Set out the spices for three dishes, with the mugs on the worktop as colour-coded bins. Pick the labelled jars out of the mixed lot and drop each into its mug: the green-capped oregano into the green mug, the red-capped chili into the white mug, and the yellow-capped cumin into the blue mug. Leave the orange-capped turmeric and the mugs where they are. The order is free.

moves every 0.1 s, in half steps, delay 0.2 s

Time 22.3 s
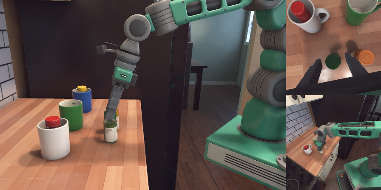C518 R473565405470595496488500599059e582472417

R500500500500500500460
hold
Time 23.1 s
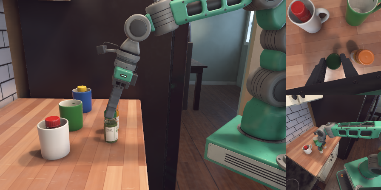C518 R473563405469595496488500599038e583472417

R455406528500506500500
R446410533500506500500
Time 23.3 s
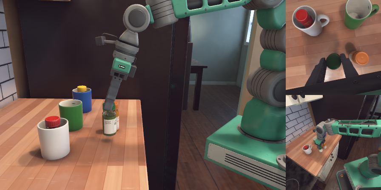C518 R472556406469595497490500600038e583472417

R434422540500508500500
R423434546500510500500
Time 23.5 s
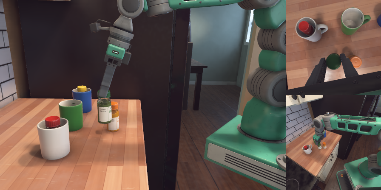C518 R467547409469595497492500600038e581471418

R414458553500512502500
R408476556500512502500
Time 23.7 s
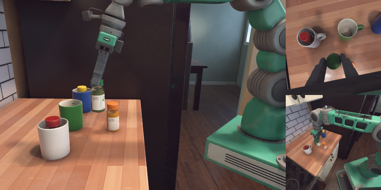C518 R463541412470595498494501600038e576473418

R408494558502510502500
R412502553502510502500
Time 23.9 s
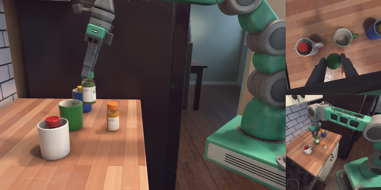C518 R452536418470595499499501600038e568476419

R431510543
R451512528500506502500
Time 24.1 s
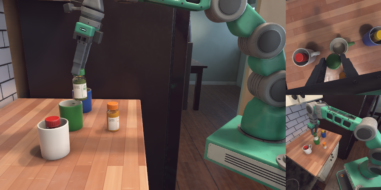C518 R444535424470596500502500600038e558481421

R474506515
hold
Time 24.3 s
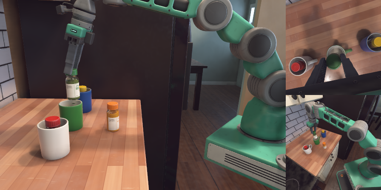C518 R438536427470595501504500600038e550488422

R498498502500500502500
hold
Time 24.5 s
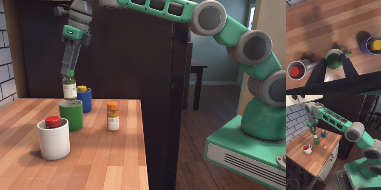C518 R435537429470595502505500600038e547491423

R502500500
hold
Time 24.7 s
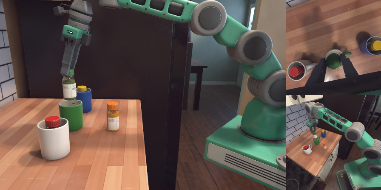C518 R435537429469595502505500600038e547491423

hold
hold
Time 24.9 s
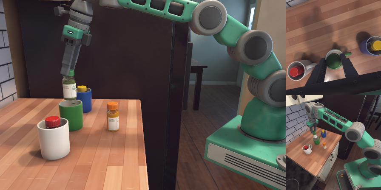C518 R435537429469595502505500600038e547491423

hold
R500518500
R500542500
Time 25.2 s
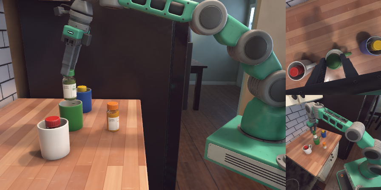C518 R435537429469595502505500600038e547491423

R500570500
R500582500
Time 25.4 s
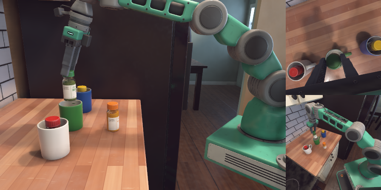C518 R435538429469595502505500600038e547491423

R502588502
R502582502
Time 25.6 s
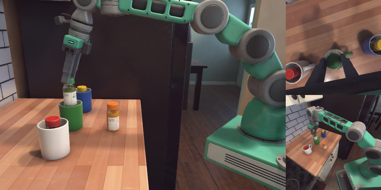C518 R435546429469595502505500600038e548491423

R502562500
R500544500500500500514
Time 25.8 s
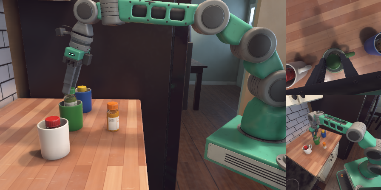C518 R435555429469595502505500600038e549491423

R500520500
hold
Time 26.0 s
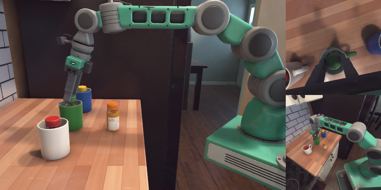C518 R435561429469595502505500600038e549491423

R502500500
hold
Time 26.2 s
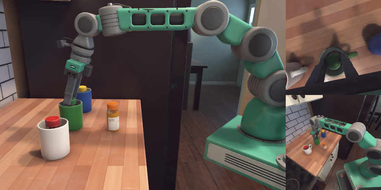C518 R435563429469595502505500600040e548492423

hold
hold
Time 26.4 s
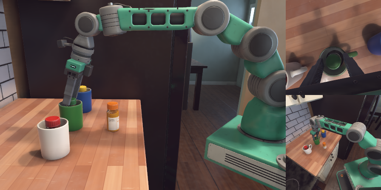C518 R435563429469595502505500600052e549491423

hold
R502482500
R508462501
R524440499
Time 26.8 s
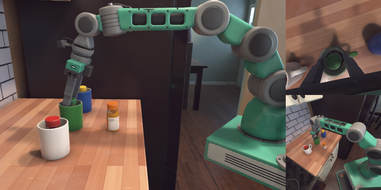C518 R435563429469595502505500600052e549491423

R544432499500500500528
R568434498
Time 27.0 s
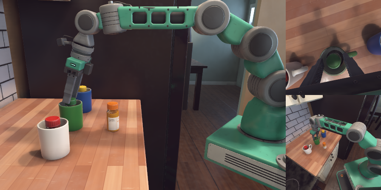C518 R435560429469595502505500600052e549491423

R586444495
R594456496
